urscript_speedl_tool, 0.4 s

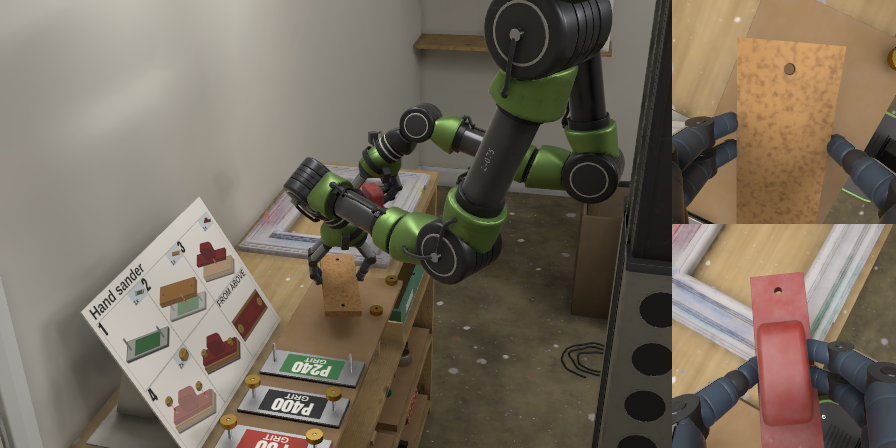R 57 758 1634, -13 88 45, 96 -1 28, 26, tips 0 -21 144, 12 21 146, -12 22 146. L -18 826 1415, -10 97 22, 99 9 7, 65, tips 0 41 145, 12 -42 147, -12 -41 146. Base. Camera 1781, -1 45 89, 100 3 0

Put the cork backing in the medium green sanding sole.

speedl(in_tool([0.000, 0.000, 0.000, 0.00, 0.00, 0.00]), a=5) # right
rq_move(232) # right
set_thumb([0.000, 0.000, 0.000]) # right
set_index([0.000, 0.000, 0.000]) # right
set_middle([0.000, 0.000, 0.000]) # right
speedl(in_tool([-0.126, -0.069, -0.042, 0.10, -0.04, -0.67]), a=5) # left
rq_move(153) # left
set_thumb([0.000, 0.000, 0.000]) # left
set_index([0.000, 0.000, 0.000]) # left
set_middle([0.000, 0.000, 0.000]) # left
set_base([0.000, 0.000, 0.000])
